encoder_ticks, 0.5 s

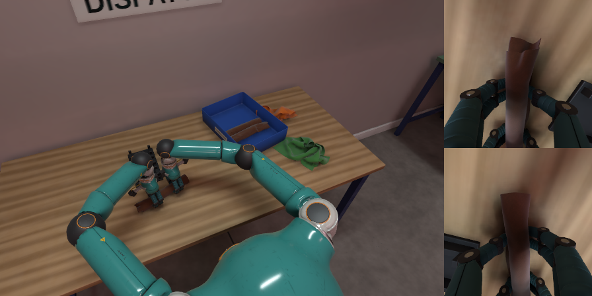R joints 108 26 -68 60 84 -93 -132, 589 8 17, 0 0 -100, -99 -15 0, 25, tips 0 -21 146, 12 21 147, -12 22 147. L joints 116 48 -91 80 -77 79 63, 575 109 17, -1 0 -100, 99 15 -1, 23, tips 0 19 145, 12 -21 147, -12 -21 147. Torso joints 410. Base. Camera -94 229 977, 57 -39 -72, -56 -83 1
3278,2342,1276,2733,3003,986,548,25,0,-21,146,12,21,147,-12,22,147,3370,2597,1010,2954,1171,2942,2767,23,0,19,145,12,-21,147,-12,-21,147,410,0,0,2048

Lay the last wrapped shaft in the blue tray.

3288,2348,1284,2741,3007,972,555,11,0,12,128,12,-7,135,-12,-7,135,3382,2604,1016,2962,1175,2953,2773,8,0,-12,129,12,6,135,-12,6,135,410,0,0,2048
